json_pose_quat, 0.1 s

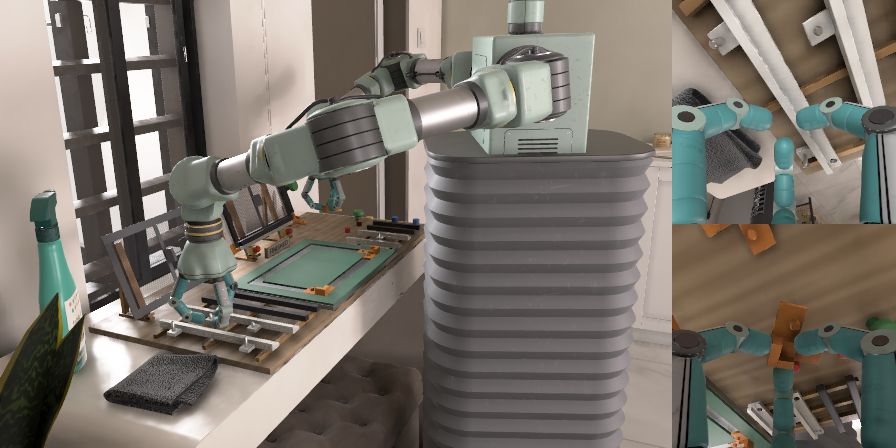R 447 -355 65, 0 -1 -100, -97 -24 0, 22, tips 0 -20 132, 16 9 132, -17 9 132. L 577 317 52, 0 0 -100, -36 -93 0, 23, tips 0 20 133, 17 -10 132, -17 -10 132. Base. Camera 277 1267 504, 9 -96 -28, -100 -8 -3
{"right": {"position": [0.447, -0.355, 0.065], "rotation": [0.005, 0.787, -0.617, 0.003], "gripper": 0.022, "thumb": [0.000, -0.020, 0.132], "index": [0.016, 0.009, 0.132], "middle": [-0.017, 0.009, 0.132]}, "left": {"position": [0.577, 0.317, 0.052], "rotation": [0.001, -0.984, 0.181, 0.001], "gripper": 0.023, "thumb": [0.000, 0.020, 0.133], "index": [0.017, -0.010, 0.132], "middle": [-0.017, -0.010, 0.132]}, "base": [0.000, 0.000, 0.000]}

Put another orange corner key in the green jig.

{"right": {"position": [0.441, -0.272, 0.079], "rotation": [0.015, 0.739, -0.673, 0.005], "gripper": 0.008, "thumb": [0.000, -0.016, 0.130], "index": [0.009, 0.005, 0.128], "middle": [-0.010, 0.006, 0.128]}, "left": {"position": [0.578, 0.318, 0.051]}}
